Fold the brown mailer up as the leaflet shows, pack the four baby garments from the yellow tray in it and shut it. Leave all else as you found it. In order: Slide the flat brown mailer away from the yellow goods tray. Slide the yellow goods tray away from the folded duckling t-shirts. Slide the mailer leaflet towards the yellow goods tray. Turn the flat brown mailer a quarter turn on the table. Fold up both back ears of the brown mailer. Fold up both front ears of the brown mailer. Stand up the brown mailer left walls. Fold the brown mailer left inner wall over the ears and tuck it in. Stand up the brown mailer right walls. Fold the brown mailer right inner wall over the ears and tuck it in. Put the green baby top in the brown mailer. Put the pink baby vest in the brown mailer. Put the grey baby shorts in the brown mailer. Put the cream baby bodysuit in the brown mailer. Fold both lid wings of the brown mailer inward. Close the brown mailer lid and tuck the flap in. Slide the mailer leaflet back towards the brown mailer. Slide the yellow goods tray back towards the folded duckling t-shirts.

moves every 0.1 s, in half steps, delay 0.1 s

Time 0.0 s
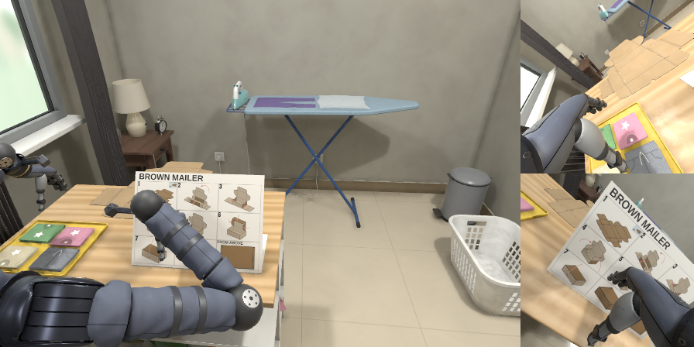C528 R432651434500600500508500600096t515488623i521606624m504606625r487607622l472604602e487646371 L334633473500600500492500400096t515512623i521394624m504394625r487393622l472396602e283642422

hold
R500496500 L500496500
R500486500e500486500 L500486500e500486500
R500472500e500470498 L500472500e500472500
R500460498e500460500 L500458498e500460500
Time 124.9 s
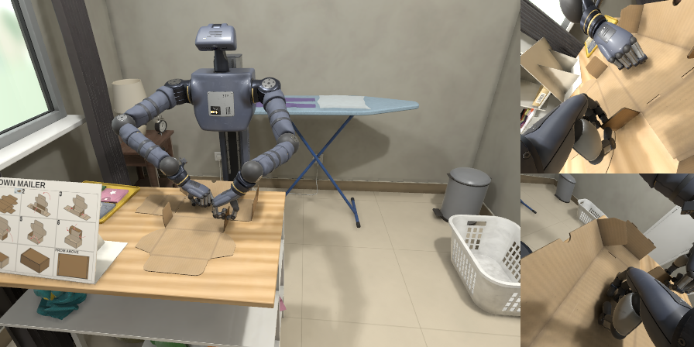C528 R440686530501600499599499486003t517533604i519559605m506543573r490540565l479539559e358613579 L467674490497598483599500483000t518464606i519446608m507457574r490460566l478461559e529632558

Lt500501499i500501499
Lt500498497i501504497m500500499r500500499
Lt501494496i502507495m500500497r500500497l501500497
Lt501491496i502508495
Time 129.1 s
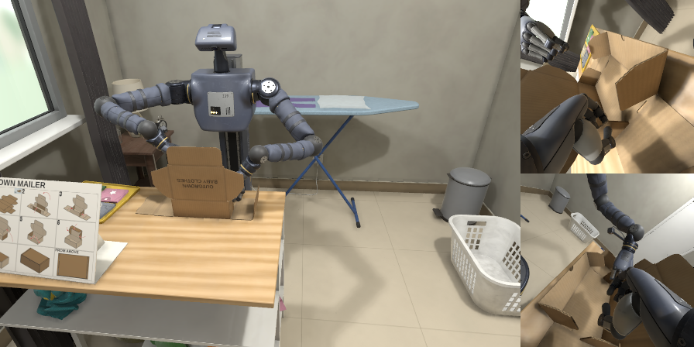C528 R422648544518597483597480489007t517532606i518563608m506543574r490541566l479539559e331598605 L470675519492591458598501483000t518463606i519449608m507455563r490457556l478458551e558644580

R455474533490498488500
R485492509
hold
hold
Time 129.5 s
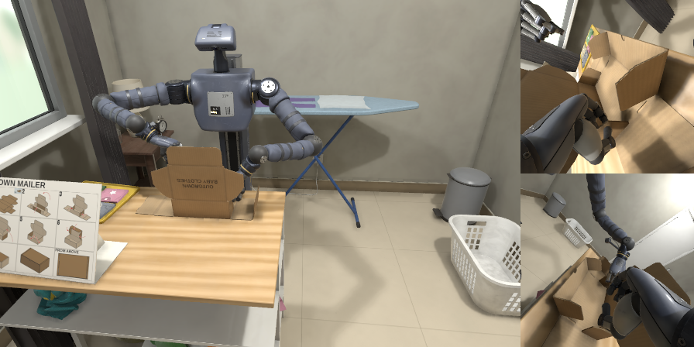C528 R416644549523595479596475491007t517532606i518563608m506543574r490541566l479539559e327599614 L470675519492591458598501483000t518463606i519449608m507455563r490457556l478458551e558644580

hold
hold
R499504496
hold
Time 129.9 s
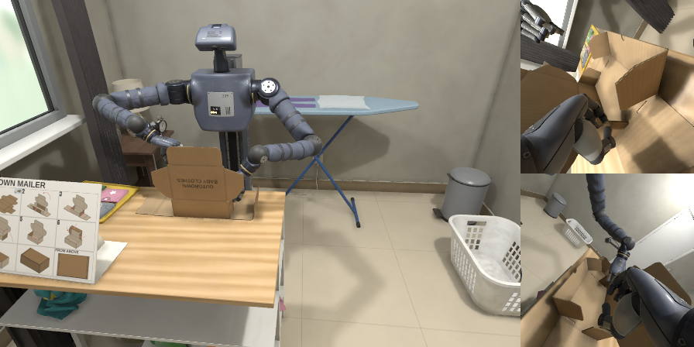C528 R416645549523595479596475491007t517532606i518563608m506543574r490541566l479539559e327599614 L470675519492591458598501483000t518463606i519449608m507455563r490457556l478458551e558644580

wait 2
Rt504501501i500503501m500500501
Rt524513503i498519509m499500514r500499507l500500501
Rt542530495i500552507m497529546r498507532l499500516
Rt542546482i506568492m497582544r493547553l492521540
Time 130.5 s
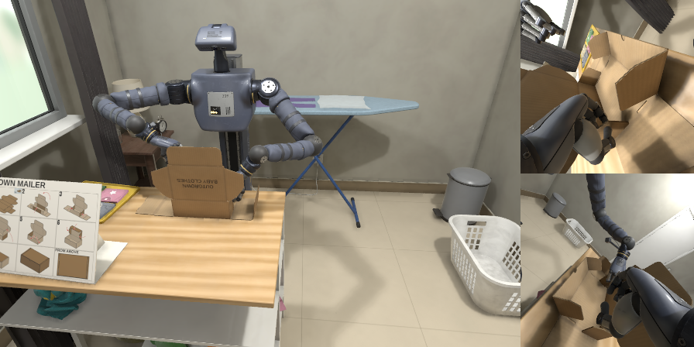C528 R416645548523595479596475491006t532538609i517575615m506542584r490539570l478539561e327599614 L470675519492591458598501483000t518463606i519449608m507455563r490457556l478458551e558644580

Rt522553470i507553484m499601514r491592533l483565536
Rt499545471i508525486m501575485r494590502l481579509
Rt486529481i505509492r500554481l487560485
Rt490511493i503506494m500510491r501518487l497525484
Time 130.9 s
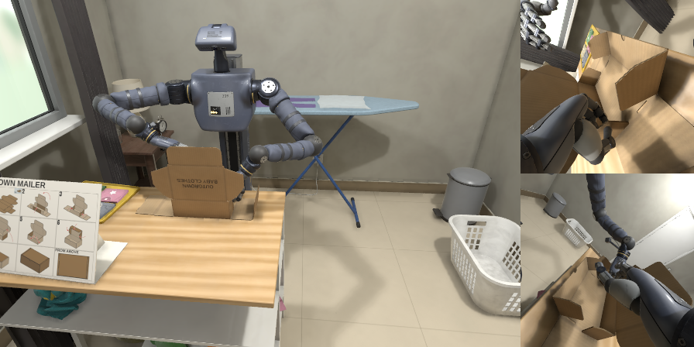C528 R416645548523595479596475491029t565597577i524638602m504644611r482631610l460609597e327599614 L470675519492591458598501483000t518463606i519449608m507455563r490457556l478458551e558644580

Rt494503500m500506494r500509491l501507493
R503514504495496495500m500505496r500506494
R506534513485490484500m500503497
R510550521478488480500t499501499l500501499
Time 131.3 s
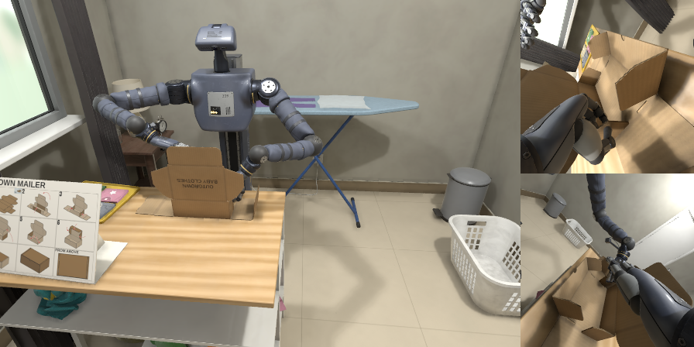C528 R417647549526594477596472494030t556603575i526643597m504653603r482644598l460622586e326602616 L470675518492591458598501483000t518463606i519449608m507455563r490457556l478458551e558644580

R513554524476488478500t501500499m500501499
R512558522478488478500m500501499
R512566520478488480500t501500500
R508570511483490485500t499500500
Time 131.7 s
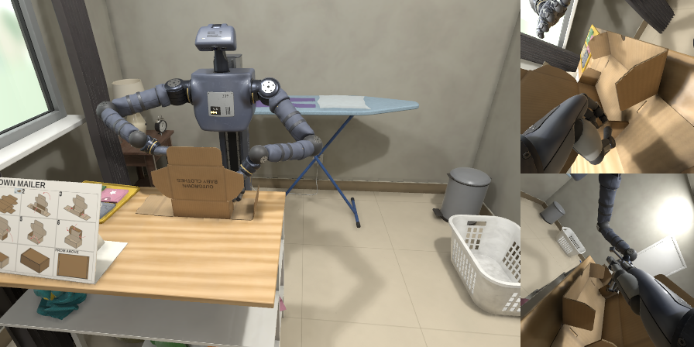C528 R420658554544583465589456509030t557604574i526643597m504654602r482645598l460623585e326614624 L470675519492591458598501483000t518463606i519449608m507455563r490457556l478458551e558644580

R504564499e512538498
R500560490t500500501
R500558488t499501500
R499550484t499501500
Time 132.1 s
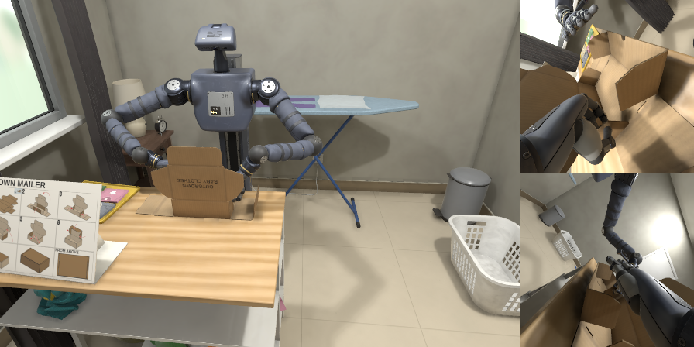C528 R421670554549578462587453514030t557603574i526643597m504653602r483645598l460623585e327620623 L470675519492591458598501483000t518463606i519449608m507455563r490457556l478458551e558644580

R497536472t501500500
R495520462504500499500t499500500
R494502458514500499500
R494494458522500498500t497501500
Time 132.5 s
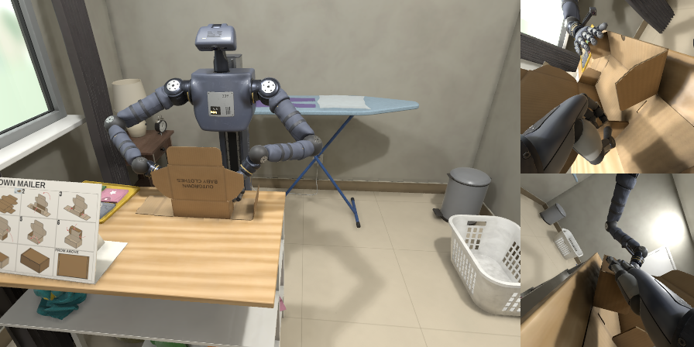C528 R420678548550579464586452513030t557603574i526643597m504653602r483645598l460623585e332626618 L470675519492591458598501483000t518463606i519449608m507455563r490457556l478458551e558644580

R494498458526500497500t498501500
R495504462528500497500
R495510464530500497500t501499500e528516462
R496516468532500496500t500500501e531524468
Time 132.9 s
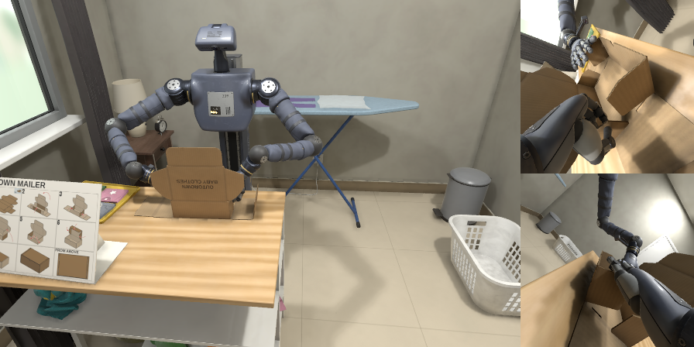C528 R419678541551583478585448505029t556604574i526643597m504653602r483645598l460623585e335626611 L470675518492591458598500483000t518463606i519449608m507455563r490457556l478458551e558644580

R497520472532500496500t499500501e532522466
R496524480530500497500e529518472
R499526492526500497500e524522485
R500526502520500498500e517522495
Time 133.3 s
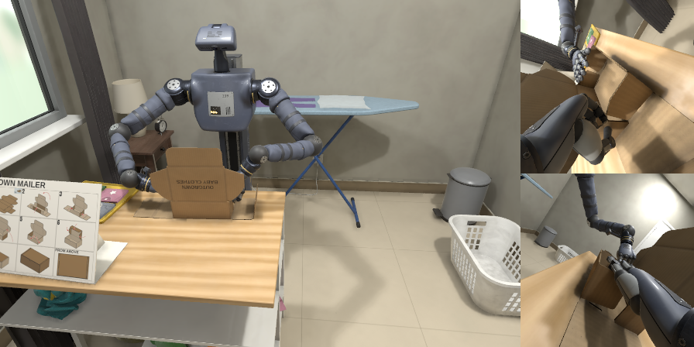C528 R418681536555584500583445491029t556604573i526643597m504653602r483645598l460623585e343632603 L470675518492591458599500483000t518463606i519449608m507455563r490457556l478458551e558644580

R501526504510500500500t500499502
R501524504504500501500
hold
R501520506
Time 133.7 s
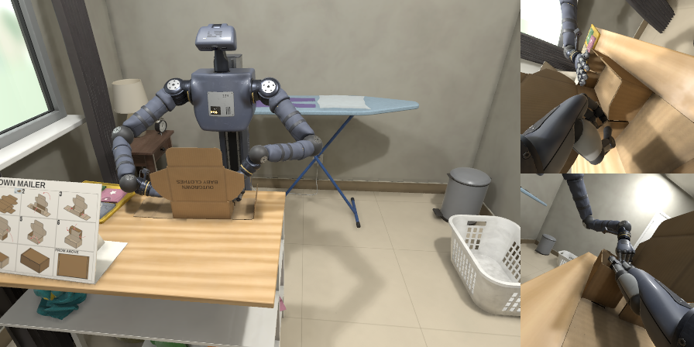C528 R419682536556583507583446486028t554606572i526643597m504653602r483645598l460623585e344633602 L470675518492591458599501483000t518463606i519449608m507455563r490457556l478458551e558644580

Rt501497504
hold
Rt502496505
Rt505495504 Lt500495498i501505498
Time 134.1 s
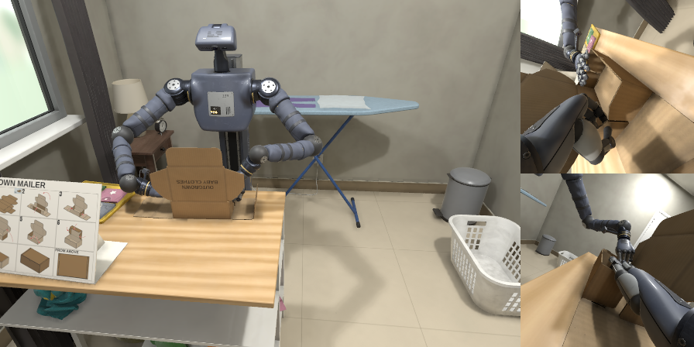C528 R419682536556583507583446486027t552606573i526643597m504653602r483645598l460623585e344633602 L470675518492591458599501483000t518463606i519449608m507455563r490457556l478458551e558644580

Rt505495504 Lt500501500i500501500
Rt504496504 Lt500502500i500499500
Rt504496504 Lt501503500i500497500
Rt505496504 Lt500504500i499495500
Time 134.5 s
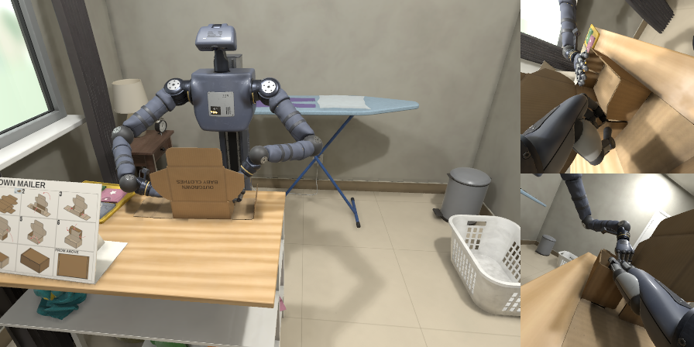C528 R419682536556583507583446486029t553604574i526643597m504653602r483645598l460623585e344633602 L471676518492591459598500483000t518465606i519448608m507455562r490457556l478458551e558644580

Lt500507501i498489500m500501503r500501502l500501501
Lt499510501i498488500m500501505r500504504l500500503
Lm500501511r500501505l500501503
Rt503496504 Lt500501500r500501503l501502506
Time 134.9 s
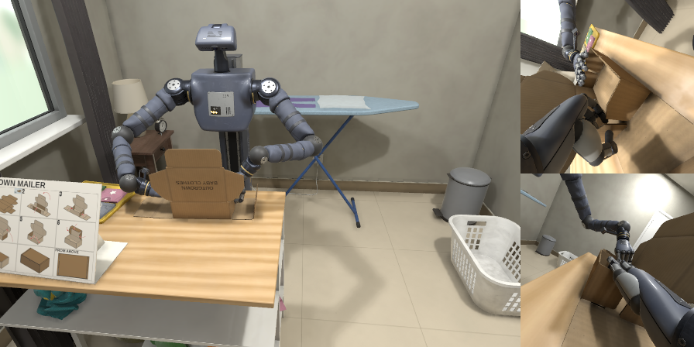C528 R419682536555583507583446486030t555604574i526643597m504653602r483645598l460623585e344633602 L470676519492591459598500483010t518472607i518438608m507456563r490458558l478459552e558644580

Lt500497500m499500510r500499504
L503492495m499499509l500500503
Rt502497504 L508458497504500499500m499499510r500499503l500500502
Rt502497504 L521436502511500502500m499498510r500500502
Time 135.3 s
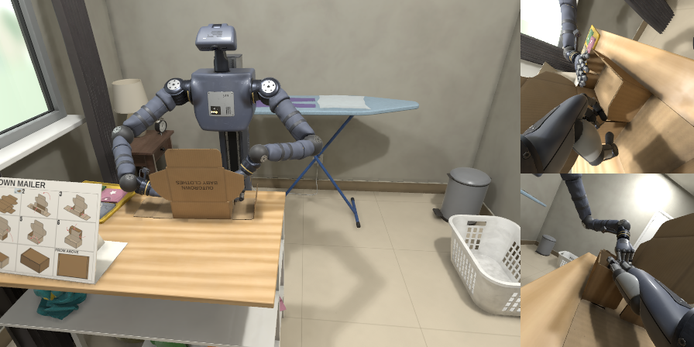C528 R419682536556583507583446486030t556603574i526643597m504653602r483645598l460623585e344633602 L471673519492591459598500483012t517472607i517434608m506457574r490459563l478460558e558642579

L540436509519500505500m500499501
Rt503497504 L555454510528500507500m500500498r500501501
L560468507530500509500m500501498r500501501
L560476507530502509500m500500498
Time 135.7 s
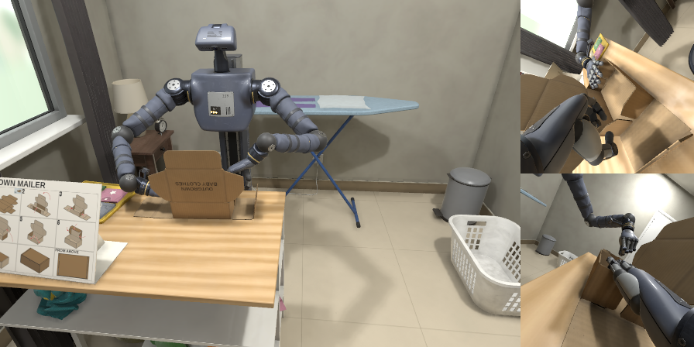C528 R419682536555583507583446486030t556603575i526643597m504653602r483645598l460623585e344633602 L478661521489595470598506483012t517472607i517433608m506456577r490459565l478461559e563637579

Rt503496504 L561480509530502509500m500500498
L561480509530500509500
Rt503497503l499499501 L560482507530500509500m500500499
Rt504497502 L545486504523500506500
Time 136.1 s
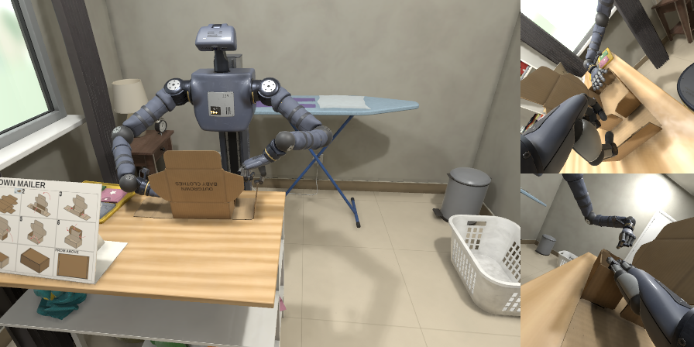C528 R419682536555583507583446486030t555603576i526643597m504653602r483645598l460623585e344633602 L493656525481598495597518485012t517472607i517434608m506456575r490460566l478461559e569633582

L521494502513500502500
Rt503497503 L502500500
Rt503497503
Rl501500500
